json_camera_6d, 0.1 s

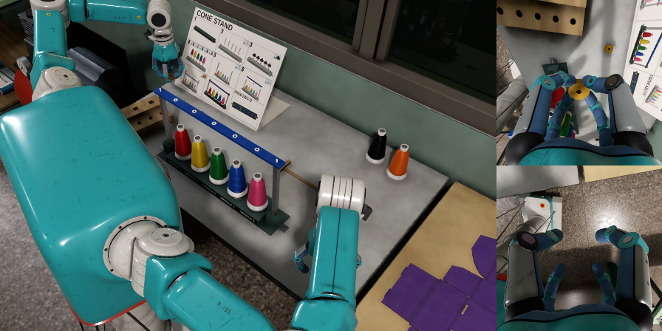R 147 198 906, 0 70 72, -9 72 -69, 59, tips 0 -36 123, 36 0 122, 0 36 123, -36 0 123. L -248 -285 1506, 2 68 73, 4 -73 68, 19, tips 0 14 122, 15 0 122, 0 -18 122, -17 0 122. Base. Camera 1116, -1 -69 -72
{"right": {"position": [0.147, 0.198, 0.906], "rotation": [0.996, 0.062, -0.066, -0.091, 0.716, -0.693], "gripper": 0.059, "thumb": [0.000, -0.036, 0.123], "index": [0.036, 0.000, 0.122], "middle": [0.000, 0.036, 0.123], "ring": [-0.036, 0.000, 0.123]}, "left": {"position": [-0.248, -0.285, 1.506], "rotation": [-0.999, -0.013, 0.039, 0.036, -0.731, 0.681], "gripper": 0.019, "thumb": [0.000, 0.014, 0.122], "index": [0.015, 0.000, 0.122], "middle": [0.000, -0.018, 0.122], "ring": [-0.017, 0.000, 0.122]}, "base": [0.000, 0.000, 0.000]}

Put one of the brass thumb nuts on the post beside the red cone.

{"right": {"position": [0.147, 0.199, 0.906], "rotation": [0.996, 0.062, -0.066, -0.090, 0.716, -0.692], "gripper": 0.059, "thumb": [0.000, -0.037, 0.123], "index": [0.036, 0.000, 0.122], "middle": [0.000, 0.036, 0.123], "ring": [-0.036, 0.000, 0.123]}, "left": {"position": [-0.251, -0.303, 1.455], "rotation": [-1.000, 0.012, 0.014, 0.001, -0.725, 0.689], "gripper": 0.004, "thumb": [0.000, -0.013, 0.102], "index": [-0.022, 0.000, 0.090], "middle": [0.000, 0.020, 0.090], "ring": [0.020, 0.000, 0.091]}, "base": [0.000, 0.000, 0.000]}
